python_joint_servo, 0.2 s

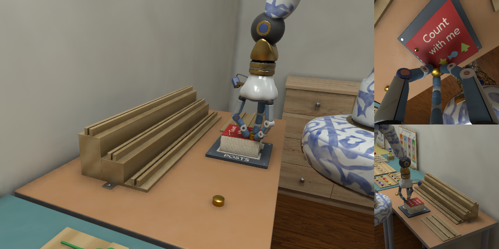R joints -28 17 -22 141 17 23 151, 346 40 75, 0 0 -100, -94 -35 -1, 17, tips 0 -16 146, 14 8 145, -14 8 146. Torso joints 498. Base. Camera 277 701 301, 34 -89 -31, -93 -37 5
arm.servo_j([-0.486, 0.305, -0.378, 2.464, 0.295, 0.403, 2.632])
arm.gripper.move(0.017)
arm.move_thumb(0.000, -0.016, 0.146)
arm.move_index(0.014, 0.008, 0.145)
arm.move_middle(-0.014, 0.008, 0.146)
torso.move(0.498)
base.move(0.000, 0.000, 0.000)

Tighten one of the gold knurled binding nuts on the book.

arm.servo_j([-0.489, 0.305, -0.380, 2.466, 0.296, 0.402, 2.638])
arm.gripper.move(0.008)
arm.move_thumb(0.000, -0.015, 0.145)
arm.move_index(0.012, 0.007, 0.144)
arm.move_middle(-0.012, 0.006, 0.145)
